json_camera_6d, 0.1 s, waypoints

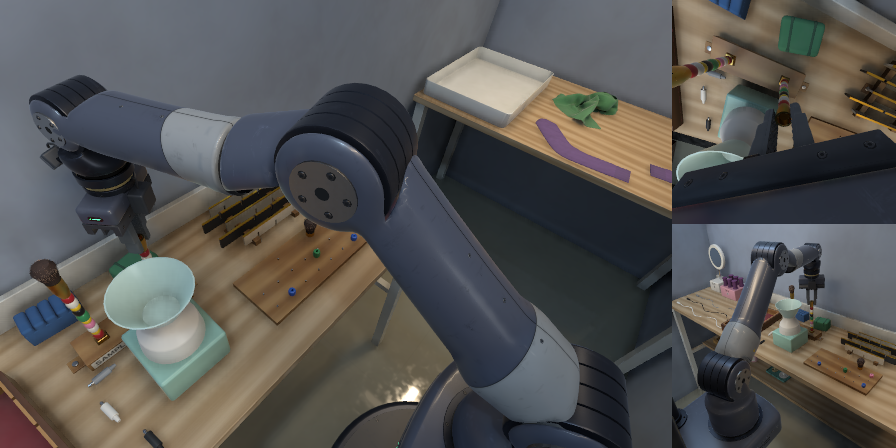R -315 25 587, -8 68 73, 2 -73 68, 19. Base. Camera 659, 8 -67 -73
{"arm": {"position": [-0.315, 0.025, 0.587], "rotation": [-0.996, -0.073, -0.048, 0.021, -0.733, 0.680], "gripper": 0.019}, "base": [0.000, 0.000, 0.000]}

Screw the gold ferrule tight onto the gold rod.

{"arm": {"position": [-0.315, 0.025, 0.587], "rotation": [-0.975, -0.206, 0.079, 0.204, -0.707, 0.677], "gripper": 0.000}, "base": [0.001, -0.001, 0.001]}
